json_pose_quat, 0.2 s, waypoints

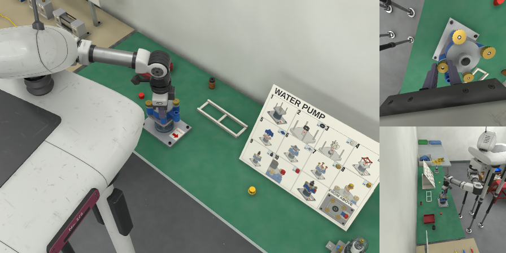R 581 -6 144, 0 1 -100, 90 43 0, 23. Base. Camera -206 -543 1250, 55 30 -78, 47 -88 -1
{"arm": {"position": [0.581, -0.006, 0.144], "rotation": [0.004, -0.534, -0.846, -0.003], "gripper": 0.023}, "base": [0.000, 0.000, 0.000]}

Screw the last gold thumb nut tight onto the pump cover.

{"arm": {"position": [0.582, -0.007, 0.144], "rotation": [0.005, -0.736, -0.677, 0.000], "gripper": 0.018}}
